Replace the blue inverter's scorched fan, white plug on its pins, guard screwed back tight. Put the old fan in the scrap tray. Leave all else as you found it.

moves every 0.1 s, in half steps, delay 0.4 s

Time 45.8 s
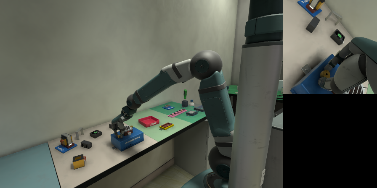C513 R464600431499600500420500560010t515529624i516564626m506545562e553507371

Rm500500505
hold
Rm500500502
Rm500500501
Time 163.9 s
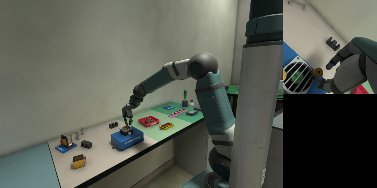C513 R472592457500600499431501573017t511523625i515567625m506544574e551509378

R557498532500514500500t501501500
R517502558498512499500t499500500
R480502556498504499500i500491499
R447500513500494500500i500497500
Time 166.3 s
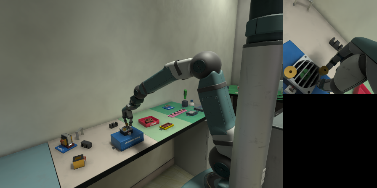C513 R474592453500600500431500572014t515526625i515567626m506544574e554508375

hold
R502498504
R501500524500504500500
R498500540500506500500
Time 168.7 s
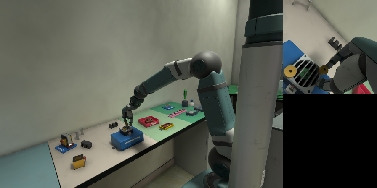C513 R475592456500600500432500574014t515527624i516568626m506544574e553509377

R551500483500506500500t509505500
R555498528497514500500t502502500
R518502538498508499500t499500500
R490502528498500499500i497494498
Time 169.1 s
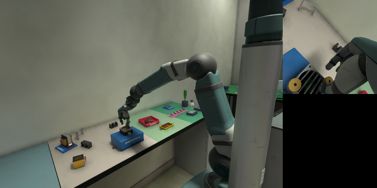C513 R471592448500600501428500569015t514525624i516567626m506544574e554508374

R481500510500498500500i499493498
R484500500i499498499
R497500497i499500500
R498500499500498500500
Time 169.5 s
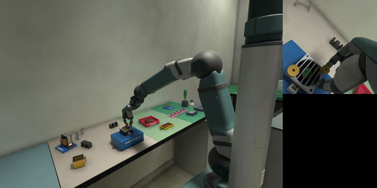C513 R475592453500600500431500572015t516526624i516568626m506544574e554508375

hold
Ri500501500
R502498501500498500500t500505500i501496500
R500498500507490495500
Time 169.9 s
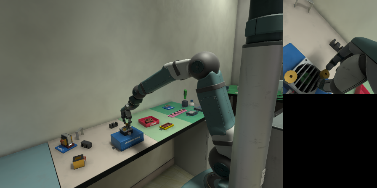C513 R473592453500600500430500572014t515526624i515567625m506544574e553508375

R498500496512478489500i500496500
R497500495517468486500t500504500i500496500
R497500495521464484500t500504500i500496500
R498500496521464487500t499499500i500496500
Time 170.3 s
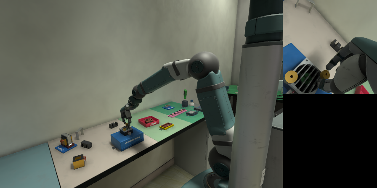C513 R473592453501600502428500570010t515529624i516565625m506544574e553508375

R498502496519470490500t500501500i500499500
R500502497511482493500t500508498i501493498m500500499
Rt501515495i502488495m500500497
Rt501519493i503483493
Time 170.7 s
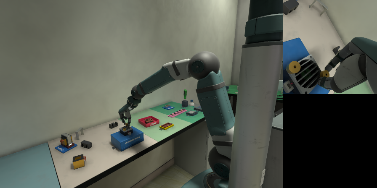C513 R473592452510598517414500550007t516531625i515562626m506544574e554508375

Rm500500497
Rt500517494i503483494m500500497
R500498500499502502500m500500497
R499498502493512505500m500500497
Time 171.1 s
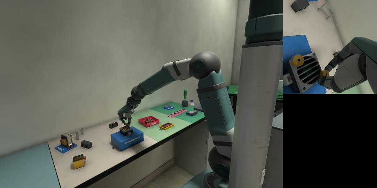C513 R473592452511597522410500543004t516533624i516560625m506544572e554508374

R500498503485522508500
R502498504479534513500m500500497
R503498505476540516500
R503498505475546521500
R505500507475548524500t504517495m500500497
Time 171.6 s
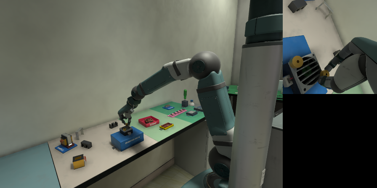C513 R473592452510598516414500550004t515533624i516560625m507544568e554508375

R506500505480546525500
R506500505482544524500
R507500504485538524500t507519494i502485494m500501498
R509500505488532521500
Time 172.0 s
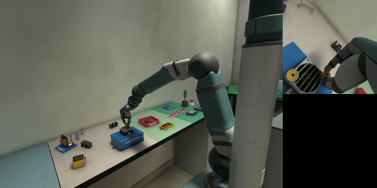C513 R473592452498600498434500575004t512533624i516560625m507544566e554508375

R507500504493518512500
hold
Rt509518494
R504500501500500500500
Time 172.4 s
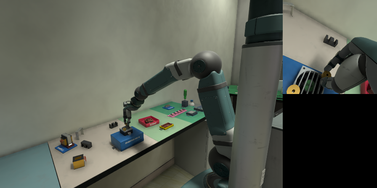C513 R473592452479597490456500590004t511533624i517560625m507545563e555508374

hold
R503498503t507514496i501488496
R503484503t502505499i500496499
R503468500t499499500i500501500
R508446494503496500500t499497500i500503500
R514434486504492495500t499492500i500507500m500500501
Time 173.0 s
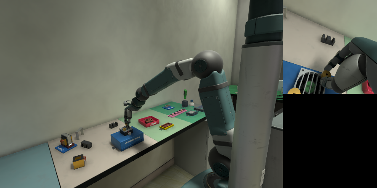C513 R473592453477597489459500591005t512533624i516560625m507545562e556507374

R519434480504488493500t501481500i499519500m500499505
R522438477505488491500t503471500i500529500m500499506
R523444475505488491500t503467500i499536499m500500506
R519450477505488491500t503473500i500528499m500500506
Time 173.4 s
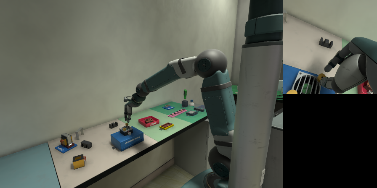C513 R475583451478597490457499590008t511530624i516563625m507545563e559506370

R515458482504490493500t501482498i500516498m500500505
R513466485504492495500m500499504
R510474488504494495500
R508480491501494496500m500500502
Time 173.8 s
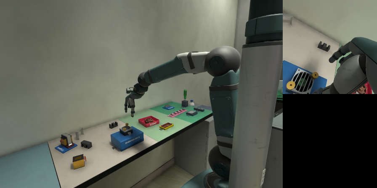C513 R479571447485599492449499586061t514496625i515600625m507544570e565505364

R504488495
hold
hold
hold
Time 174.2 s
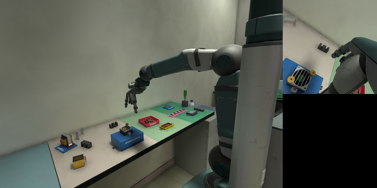C513 R482565444489599494444499583071t515488623i516605624m507543574e567505361

hold
hold
hold
hold
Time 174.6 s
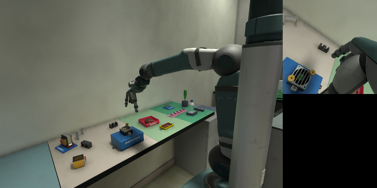C513 R482565444489599494444499583071t515488623i516605624m507544575e567505361

hold
hold
hold
hold
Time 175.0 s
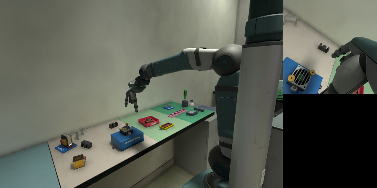C513 R482565444489599493444499583071t515488623i516605624m507544575e567505361

hold
